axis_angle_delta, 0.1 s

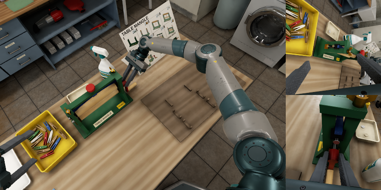R 635 -570 114, 33 62 -71, 88 -48 -1, 27. L 797 -76 299, 1 -79 -62, 1 -62 79, 128. Base. Camera 312 -74 994, 19 -45 -87, -94 -33 -4

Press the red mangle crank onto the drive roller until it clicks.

right position: -0.2 -0.4 -0.1; rotation: -0.91 0.28 -0.30 0.2; gripper: 0.0
left position: 0.0 0.0 0.0
base: 0.0 0.0 0.0
